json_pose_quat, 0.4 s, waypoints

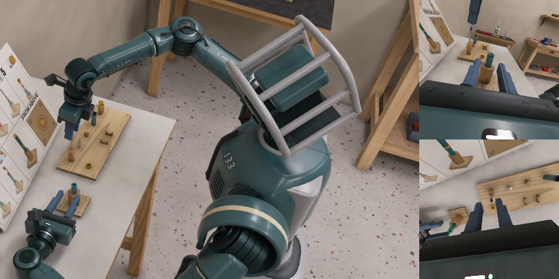R 557 -96 1014, 11 -1 -99, 0 -100 1, 27. L 489 74 951, 1 -100 0, -100 -1 1, 34. Base. Camera 112 881 2048, 6 -73 -68, -95 -24 18
{"right": {"position": [0.557, -0.096, 1.014], "rotation": [0.007, 0.998, -0.002, 0.057], "gripper": 0.027}, "left": {"position": [0.489, 0.074, 0.951], "rotation": [0.501, 0.503, -0.496, 0.500], "gripper": 0.034}, "base": [0.000, 0.000, 0.000]}

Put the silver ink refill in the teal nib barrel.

{"right": {"position": [0.561, -0.100, 1.007], "rotation": [0.003, 1.000, 0.008, 0.000]}, "left": {"position": [0.489, 0.067, 0.951], "rotation": [0.499, 0.502, -0.498, 0.502]}}
